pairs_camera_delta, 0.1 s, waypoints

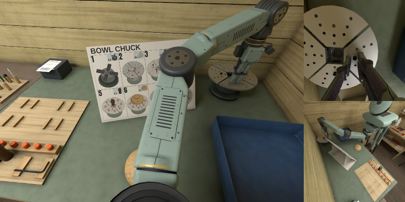R 369 -105 608, 0 71 71, -7 70 -71, 16. Base. Head -2 45. Camera 1331, 0 -71 -71

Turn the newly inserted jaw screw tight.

position x=+2 y=+3 z=-4 rotation rx=+0.1 ry=-39.3 rz=-39.2 | base forward=+0 left=+0 turn_left=+0.0 | head pan=-1.0 tilt=+0.4
